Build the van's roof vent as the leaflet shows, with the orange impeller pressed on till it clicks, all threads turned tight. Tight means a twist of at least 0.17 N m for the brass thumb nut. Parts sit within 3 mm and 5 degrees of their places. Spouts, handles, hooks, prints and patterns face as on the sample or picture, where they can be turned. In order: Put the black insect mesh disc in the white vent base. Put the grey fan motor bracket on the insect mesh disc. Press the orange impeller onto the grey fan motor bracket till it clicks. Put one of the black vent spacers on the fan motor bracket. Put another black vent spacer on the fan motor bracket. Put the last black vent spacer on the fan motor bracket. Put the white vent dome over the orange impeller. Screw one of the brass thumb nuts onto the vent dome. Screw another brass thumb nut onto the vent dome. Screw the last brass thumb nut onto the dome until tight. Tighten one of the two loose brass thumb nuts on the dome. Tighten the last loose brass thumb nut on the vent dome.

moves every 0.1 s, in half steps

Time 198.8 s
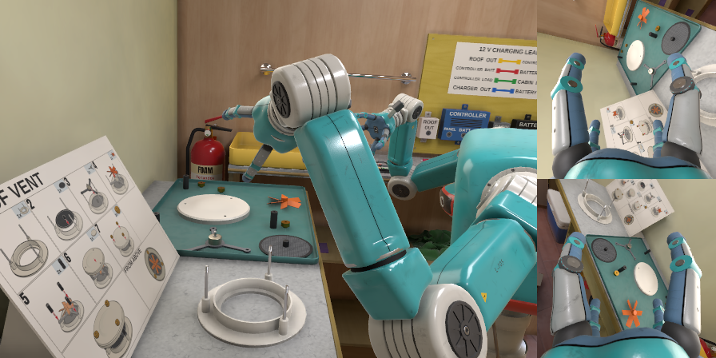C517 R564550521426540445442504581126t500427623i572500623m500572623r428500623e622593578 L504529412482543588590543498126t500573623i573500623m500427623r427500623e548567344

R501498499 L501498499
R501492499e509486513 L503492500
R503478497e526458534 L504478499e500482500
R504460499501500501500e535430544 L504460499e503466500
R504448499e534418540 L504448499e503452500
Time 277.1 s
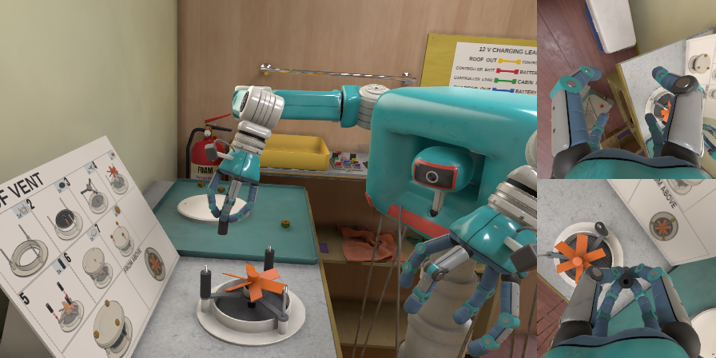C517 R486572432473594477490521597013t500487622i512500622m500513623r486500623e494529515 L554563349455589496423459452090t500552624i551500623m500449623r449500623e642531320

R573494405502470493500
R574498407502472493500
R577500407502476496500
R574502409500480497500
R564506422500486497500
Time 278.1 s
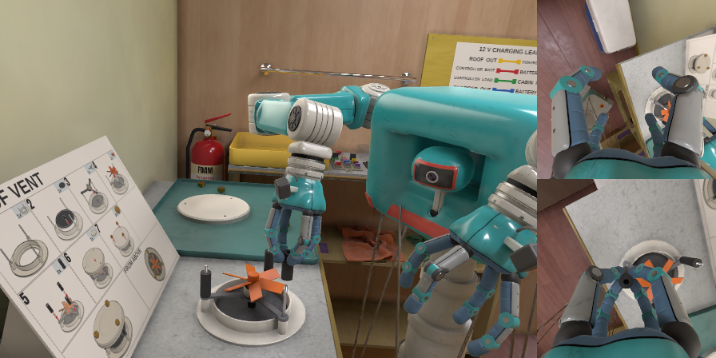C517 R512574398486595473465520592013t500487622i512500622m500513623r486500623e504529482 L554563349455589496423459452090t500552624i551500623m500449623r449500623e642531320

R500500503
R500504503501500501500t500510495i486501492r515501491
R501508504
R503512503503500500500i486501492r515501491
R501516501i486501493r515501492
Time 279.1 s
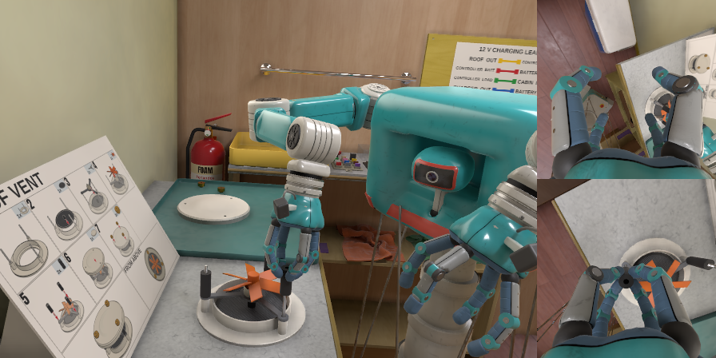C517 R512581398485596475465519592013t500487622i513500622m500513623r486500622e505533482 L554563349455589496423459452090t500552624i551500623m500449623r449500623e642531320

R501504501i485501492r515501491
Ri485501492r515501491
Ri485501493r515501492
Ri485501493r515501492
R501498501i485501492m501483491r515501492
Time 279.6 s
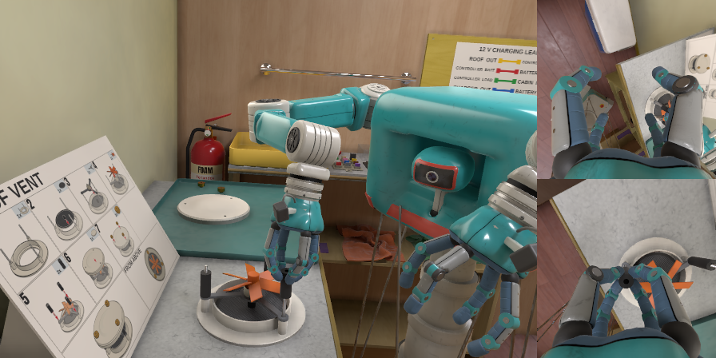C517 R512582398485596475465519592013t500487622i513500623m500513623r486500622e505534482 L554563349455589496423459452090t500552624i551500623m500449623r449500623e642531320

R501502501i485501492m501483491r515501492
R501510501i485501492m501484491r515501492
R500520500i485501492m501484491r515501492
R500528500i485501492m501484491r515501492
R503532500i485501492m501484491r515501492
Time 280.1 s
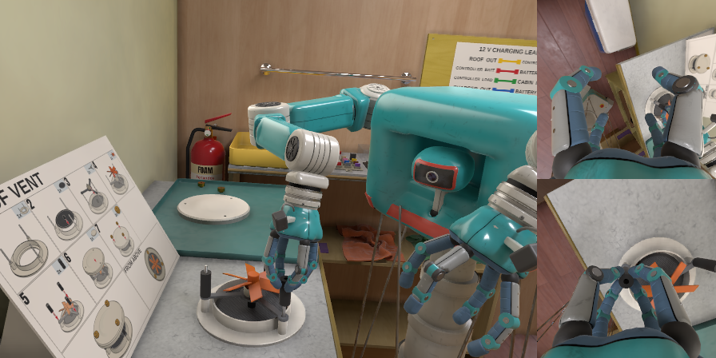C517 R512586398485596475465519592013t500487623i512500623m500513623r486500622e505536482 L554563349455589496423459452090t500552624i551500623m500449623r449500623e642531320

R503530500i485501492m501484491r515501492
R501520501i485502492m501484491r515501492
R501512501i485502492m501484491r515502492
R501506501i485502492m501484491r515502492
Ri485502492m501484491r515502492
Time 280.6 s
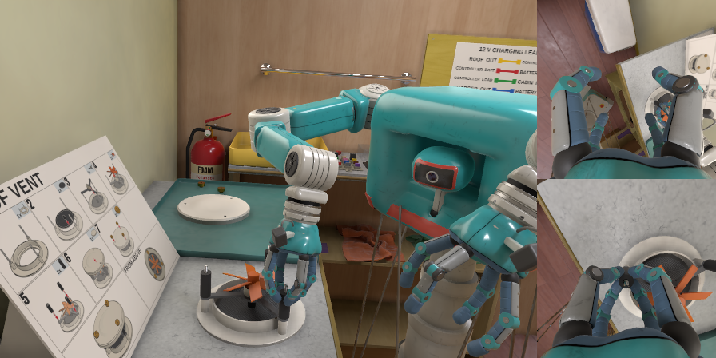C517 R512592398485596475465519592013t500487623i512500623m500513623r486500622e505539482 L554563349455589496423459452090t500552624i551500623m500449623r449500623e642531320

Rt500511494i483502490m501481489r517502490
Rt500513493i481502489m501479488r519502489
Rt500510495i485501492m501483491r516501492 L499498501t500503500i504500500m500496500r496500500
R500500500500504500500t500504499i495500498m500494498r506500498 L490494510t500504500
R500500500499506499500t500499500i501500500m500501500r499500500 L475492523503498500500i504500500m500496500r496500500
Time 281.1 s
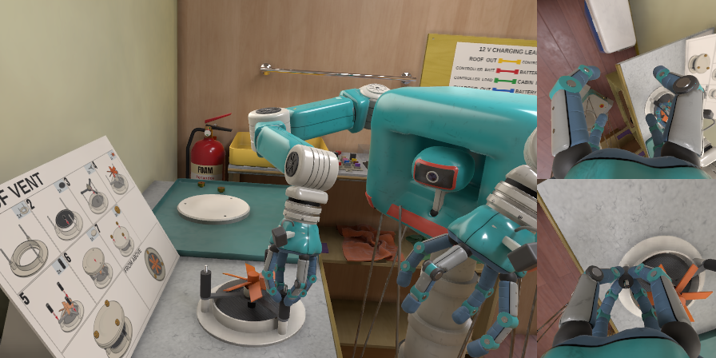C517 R512592398485596475466519592013t500486623i512500623m500513623r485500623e505539482 L553563349455589496423459452095t500554624i554500623m500446623r446500623e640531320

R500500500500500500500t500498500i502500500m500502500r498500500 L452492539510490499500
R500498500t500497500i503500500m500503500r497500500 L433496554517482498500
R501484501500496500500t500496500i504500500m500504500r496500500 L418498565526476498500
R498466504500498500500t500488500i514500500m500514500r486500500 L415504570533470497500
R488448514500506497500t500481500i521500500m500520500r480500500 L414510572536466494500
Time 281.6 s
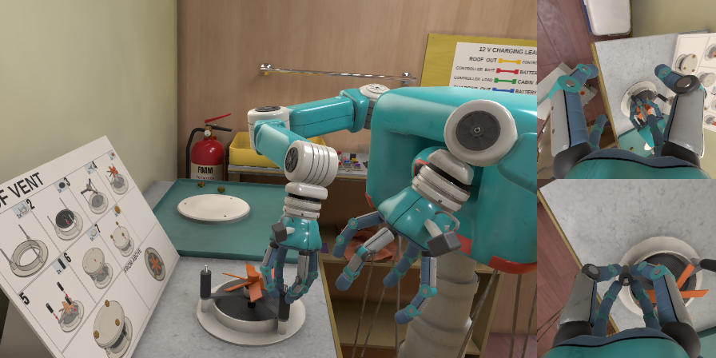C517 R512589398485596475465519592026t500480623i518500623m500519623r479500623e505537482 L535563364457590505432471432098t500556624i555500623m500445623r445500623e615539324

R475442526496518493500t500475500i526500500m500526500r474500500 L414514572536464494500
R460454542491538481500t500473500i528500500m500528500r472500500 L412518570534464493500
R448474556487560471500t500479500i523500500m500522500r479500500 L412520570536464491500
R442490561484578463500 L414524569537464490500
R442500561485588457500 L414526569536464489500
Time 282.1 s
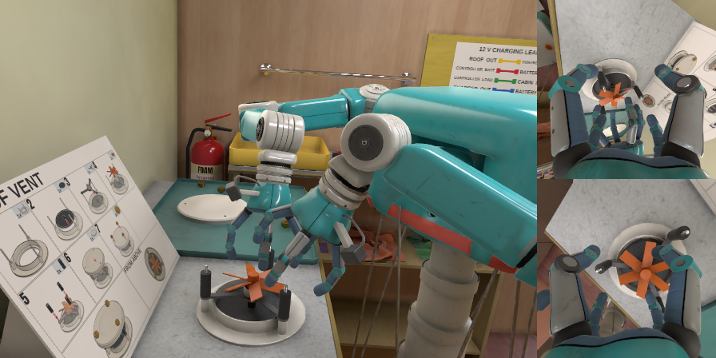C517 R503580408491595471502529596090t500447623i551500624m500551624r448500623e498537497 L513568381459589519456499410098t500556624i555500623m500445623r445500623e591547338

R444504563486590453500 L417530569534464487500
R442508561489590450500 L418532568532466487500
R442512561494590449500 L418536565530470488500
R444514560496590449500 L423538561527474488500
R445514559499588446500 L437536553517480492500
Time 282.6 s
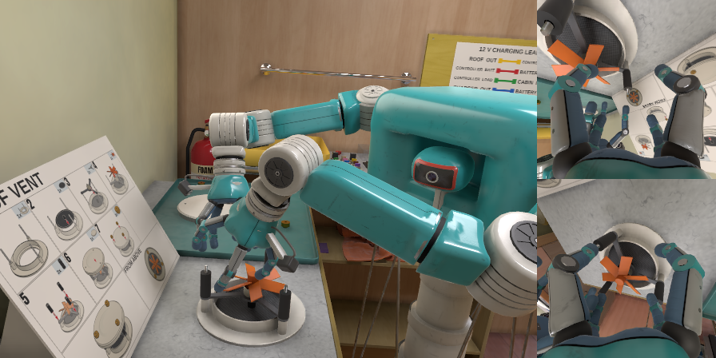C517 R488583424506592462582517555097t500444623i556500623m500555624r445500623e496546517 L491578399462586534486531406098t500556624i555500623m500445623r445500623e574551358

R444516557499586443500 L452530542509488495500
R437516558502584446500 L478522526
R428518561505582446500r497500500 Lm500495499
R451526550506558456500 L504498502498504504500
R460524542504538472500 Lm500498500
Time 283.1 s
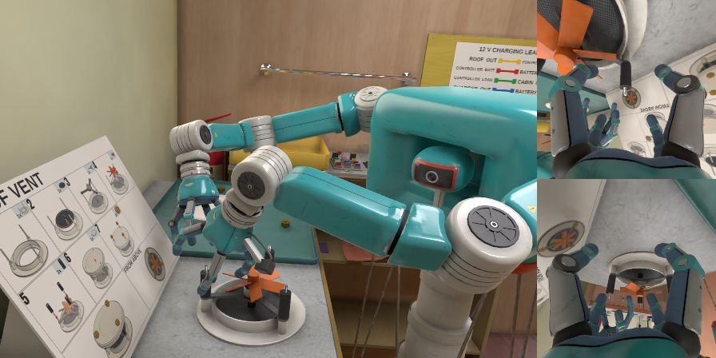C517 R473589440519587454595471485097t500444623i556500623m500555624r445500624e498551528 L482583406463585537495538407098t500556624i555500623m500445623r445500623e570551366

R476514527502518487500
R494504511502506496500
Lm500501500
R501496499
hold
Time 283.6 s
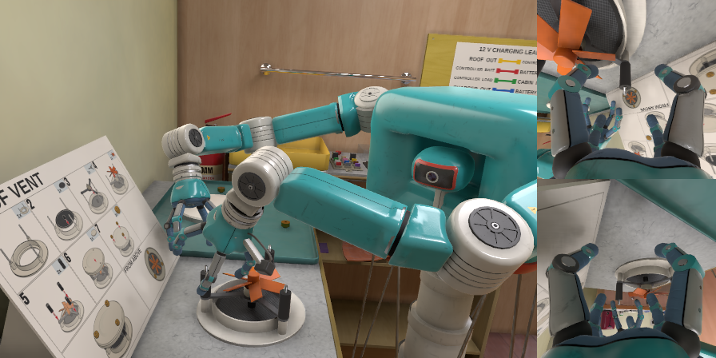C517 R469592444521585452589463473097t500444623i556500623m500555624r444500624e498552530 L482583406462585537494538407098t500556624i555500623m500444623r445500623e570551366

B500500494
B501500485
B501500472
R501498504 B502499461
L501496504 B502498452
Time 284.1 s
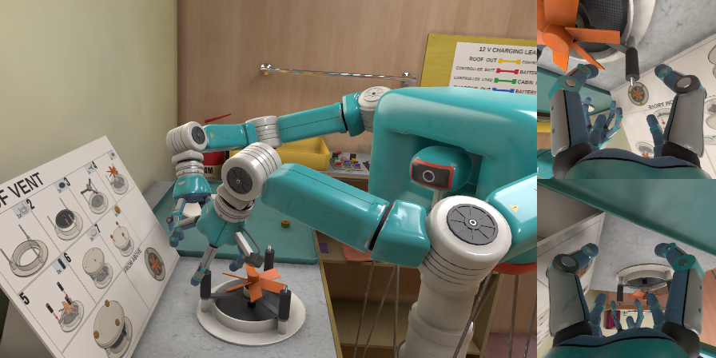C517 R468592451518586452588464469097t500444623i556500623m500555624r444500624e503552537 L479583413465585539489538408098t500556624i555500623m500444623r445500623e563551368

B503496445
R499498501 B503494437
R500498503 B504492433
B504489431
L500498503 B503486431
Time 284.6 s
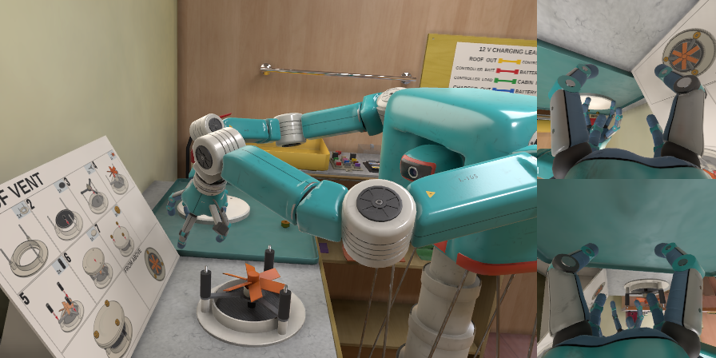C517 R468592488504586448576464446097t500444623i556500623m500555624r444500624e524552559 L468583448476585547465538414098t500556624i555500623m500444623r445500623e539551381

R500498500 B503483432
B502480433
B502477438
B501473443
B501471447
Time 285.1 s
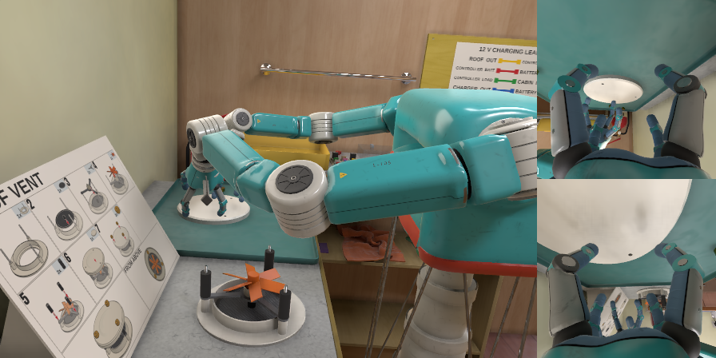C517 R478592524489586449558464427097t500444623i556500623m500555624r444500624e551552577 L467583486490585552442538428098t500556624i555500623m500444623r445500623e516551402

B500468453
B501466457
B502464458
B503462467
R499498499 B504461480
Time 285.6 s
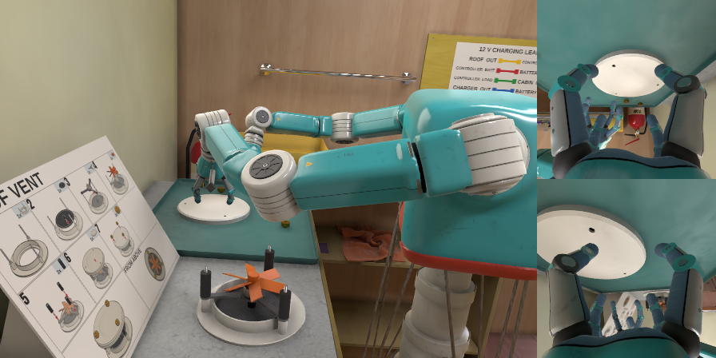C517 R488592541482585451547463419097t500444623i556500623m500555624r444500624e568552583 L471583505498585552432537437098t500556624i555500623m500444623r445500623e507551415

L500496494 B504460483
R504496502
R500498497 L500498497
hold
hold
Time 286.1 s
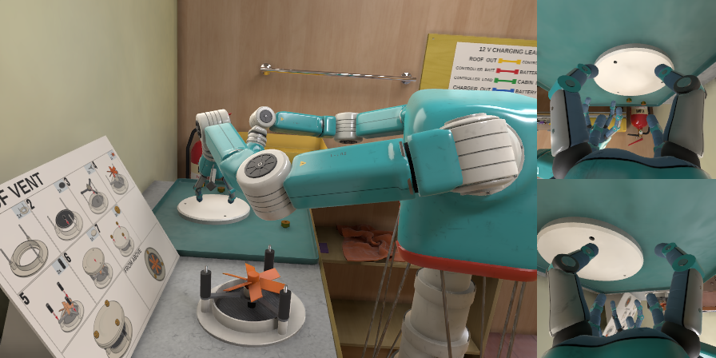C517 R490592544481586452544464418097t500444623i556500623m500555624r444500624e571552583 L472583508499585553431538439098t500556624i555500623m500444623r445500623e506551417

R494498505 L498504504 B500500500
R484500509 L494512505
R476506525 L499520514
R455510522497498500500 L480536508
R444518525499498499500 L479550506
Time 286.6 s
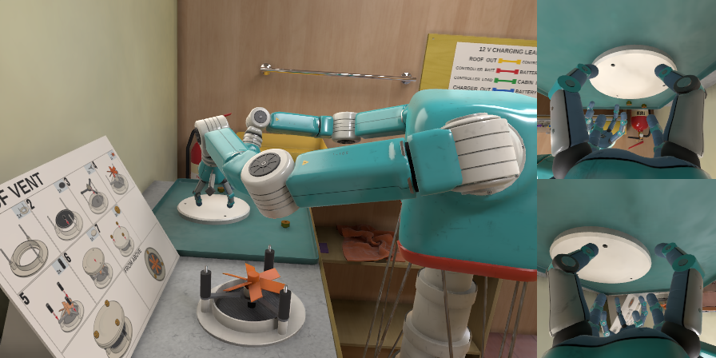C517 R484594548481585451544463418097t500444623i556500623m500555624r444500624e567551579 L470589510500585553431538439098t500556624i556500623m500444623r445500623e508551420

R452518528500498500500 L493546510
R469522526500500500500 L499542514
R481526520 L499538514
R488524511 L500528508
R496516501 L503516503
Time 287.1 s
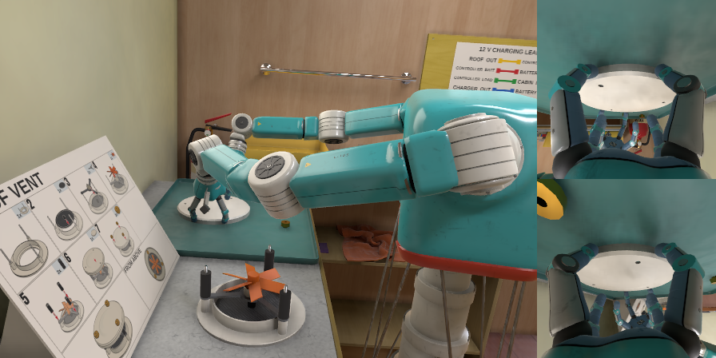C517 R475600553482585450545462419097t500444623i556500623m500555624r444500624e556549569 L468600513500585553431538439098t500556624i556500623m500444623r445500623e511554426

R500506497 L503506500
hold
R504498502 L501496501500502500500
hold
R503498500
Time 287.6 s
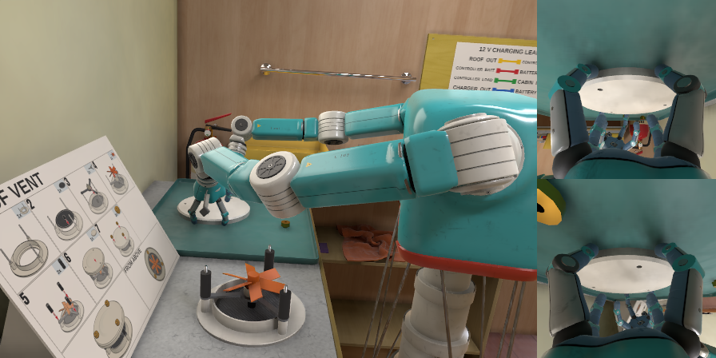C517 R475601553482585451545463419097t500444623i556500623m500555624r444500624e556550569 L468601513500585553430538439098t500556624i556500623m500444623r445500623e511554427

hold
R500498497 L501496501
R499496496 L501496504
R498496491 L501496507
R498496489 L501498510
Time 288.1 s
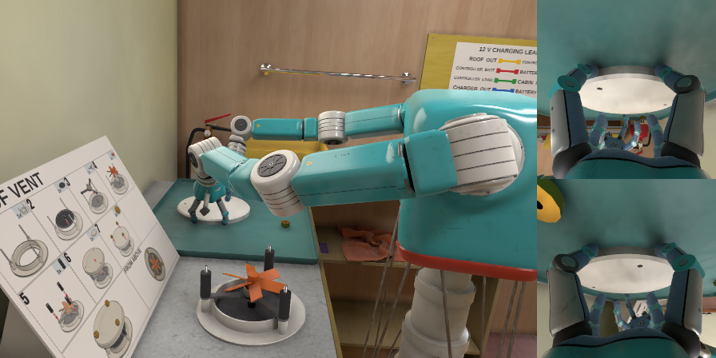C517 R475601553482585451545463419097t500445623i556500623m500555624r444500624e556550568 L468601514500585553430538439098t500556624i556500623m500444623r445500623e512553428

R500496489 L502498511
R499496490 L502496509
R499494493 L504494507
R500488492t500502500i499500500 L504490504501500501500t500498500i499500500
R503478492r500500499 L507478502t500497500
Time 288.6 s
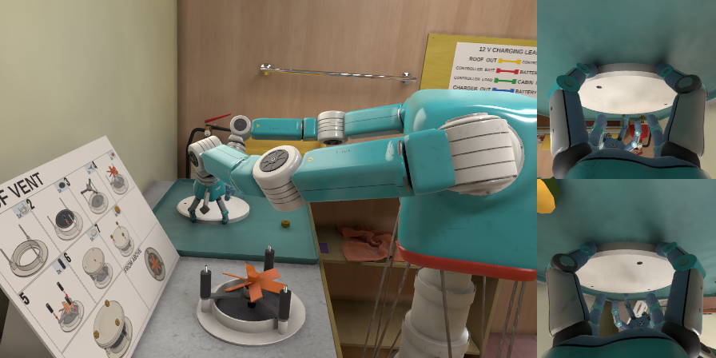C517 R474601551482586451544463418099t500442623i557500623m500555624r444500624e556550568 L467601515500585552430537439100t500558623i557500623m500444623r445500623e512552430

R503468489t500504500i498500500 L507468496i498500500
R505456473 L509456483t500496500
R509446456t500504500 L513450467501500499500
R514446438 L519448447501498499500i498500501
R517448424497496500500t500505501i497500501 L524450432t500496500i497500501
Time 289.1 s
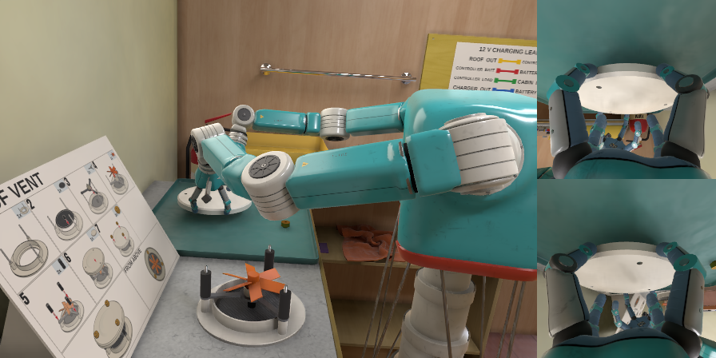C517 R476591544482586452544463418099t500442623i557500623m500555624r444500623e558547572 L469591508499585552431537438100t500557623i557500623m500444623r445500623e507553418

R520454416 L527456423503498500500t500495500
R522458412499494501500t500505501 L529460419503496500500
R522464409499494501500i496500501 L530466418501494499500e495520412
R521466407497494500500t500506500i496500500 L530468418501496499500
R521472407497494500500 L529472416501496499500t500495501i496500500
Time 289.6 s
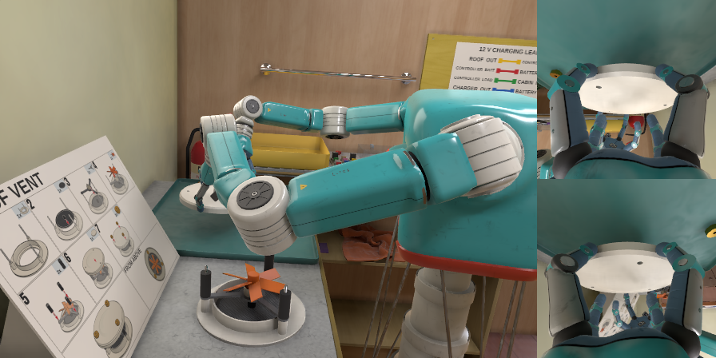C517 R481582523484586451548463420098t500443623i557500623m500555624r444500623e558546572 L476582486497585552433537435099t500556623i557500623m500444623r445500623e504557394

R522474406499494501500 L530474415501496499500
R523476408499494501500i496500500 L530478415501496499500
R524476405497494500500t500506501e477504467 L529480413503496500500
R522480406497494500500i496500501 L530482415503496500500i496500501
R522482406497494500500i496500501 L530484415500494500500
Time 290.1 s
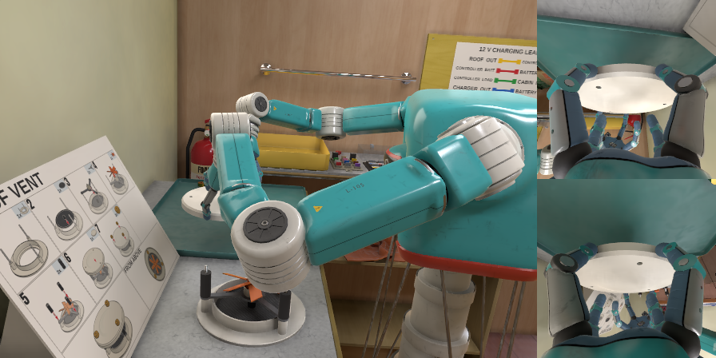C517 R486577500487586450551463422098t500443623i556500623m500555624r444500623e553546565 L483577463494585552436537433099t500556623i557500623m500444623r445500623e507558371

R524484405499494501500 L530486415i495500501
R524484405499492501500t500507501i495500501 L529486413501496499500
R524486405 L530488412501496499500
R524488405497494500500i495500500 L529490413500494500500t500494500
R524490405497494500500t500507500 L529492413501494501500
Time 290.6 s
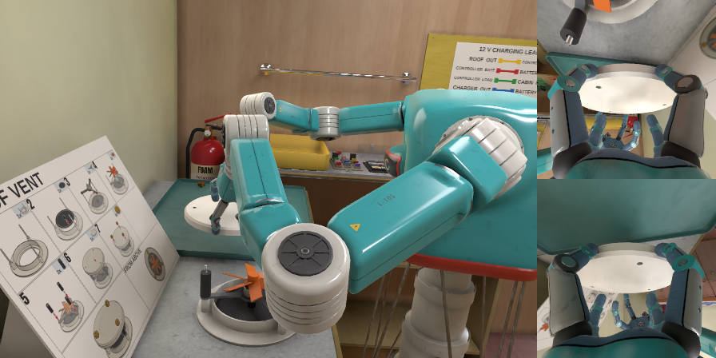C517 R491575477489586450555463425098t500444624i556500623m500555624r444500623e547545554 L490575440492585551440537429098t500556623i557500623m500444623r445500623e517556349

R524490405497494500500 L529492413503496500500i494500500
R525492403497494500500 L529494413501496499500
R524494405497494500500 L529496413500496500500
R525496406497494500500 L529498413501496501500
R526498405497494500500 L529500413501494501500t500495501e590468430
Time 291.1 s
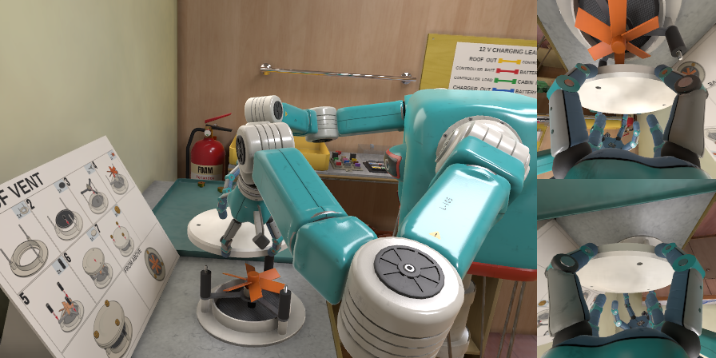C517 R496575456491586449558463428097t500444623i555500623m500555624r444500623e542543539 L496574419490585551443537427098t500555623i556500623m500444623r445500623e535549327

R526500405499494501500 L529504413i494500501e593474441
R525502409t500508500 L526506416500498500500e591482451
R522502420497498500500 L521506426500498500500e579498468
R519502436497498500500 L518504443i493500501
R513502461i497500500 L511502468t500496500
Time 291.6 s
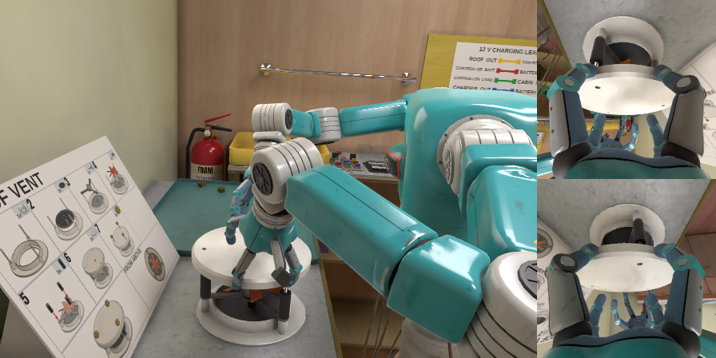C517 R502576433492585449560463429097t500445623i555500623m500555624r444500623e540542523 L503576396489585551445537426097t500555624i557500623m500444623r445500623e557546316

R508500482 L506500489
hold
Rt500507501i498500501 Lt500497500i492500501
hold
hold
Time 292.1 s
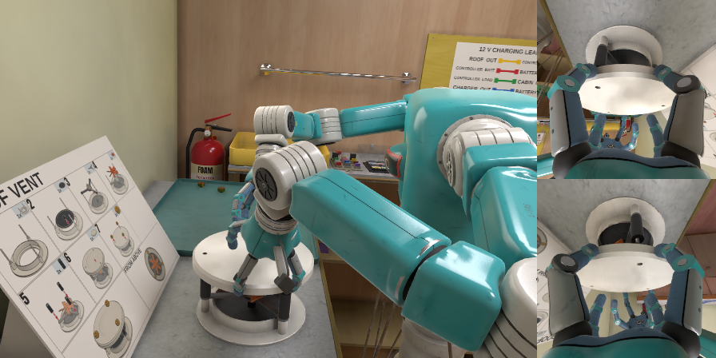C517 R502577431492585449560463429097t500445623i555500623m500555624r444500623e540542521 L503577394489585551445537426097t500555623i556500623m500444623r445500623e559546316

R503498494497498500500 L501498507500498500500
R503502494i498500500 L502500511
R503506497496496498500 L507504513500498500500t500497500
R504510499496494498500i498500500 L507510513500496500500i491500501
R506514497 L505512512
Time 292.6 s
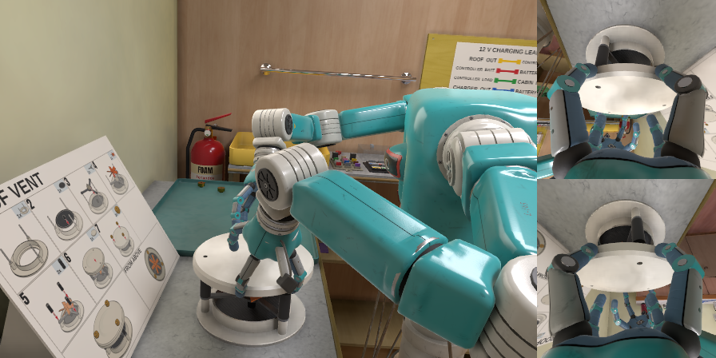C517 R502579432494585448561462431098t500444623i556500623m500555624r444500623e541544522 L504578396488586550446536424098t500556623i557500623m500444623r445500623e558546316

R504514496 L504512507501498501500i490500501
R505512493496498501500t500508500 L503514506
R505510493i498500500 L503512506
R505508493 L503508506
R505506493 L503506506i490500501
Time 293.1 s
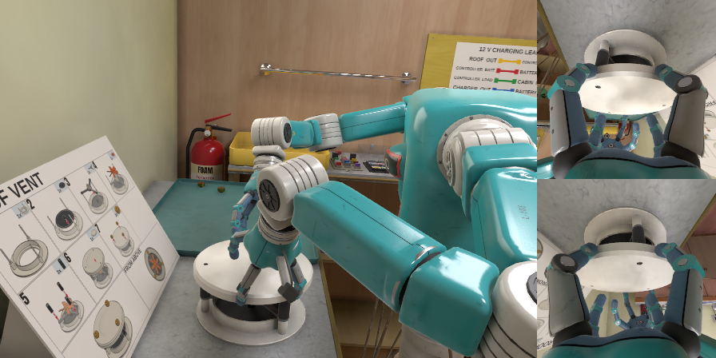C517 R502583433494585447562462431098t500444623i556500623m500555624r444500623e541546523 L504582396488586549447536424098t500556623i557500623m500444623r445500623e558547316

Rt500509500 Lt500496500i489500501
L501500504
hold
hold
R506496492t500505501i502500500m500505499r496500500 Lt500500501i493500501m500496500r496500500
